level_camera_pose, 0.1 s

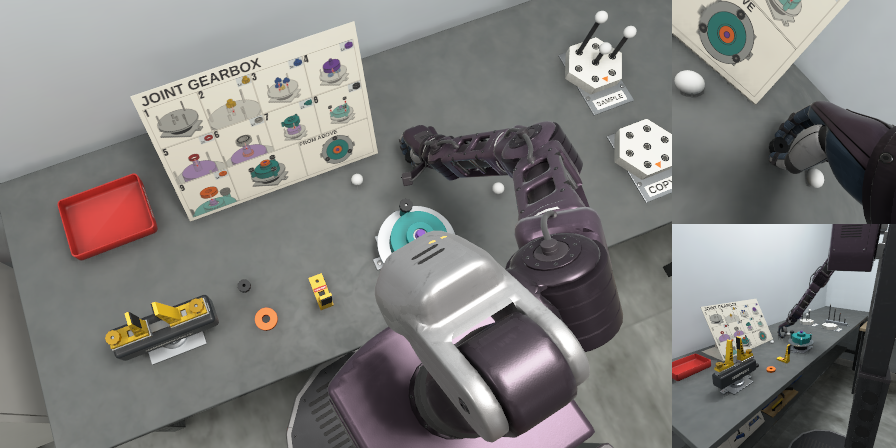R 154 1191 554, 0 100 0, -37 0 93, 19, tips 13 24 104, 20 55 106, 5 56 105, -8 34 53, -18 33 48. Base. Camera 1207, 0 95 32, 100 0 0
R539798388500600500463500593019t500500500i500500500m500500500r500500500l500500500 B500500500

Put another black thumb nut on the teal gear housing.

R539797388500600500463500593003t501515495i499491497m500492497r500500498l501501498
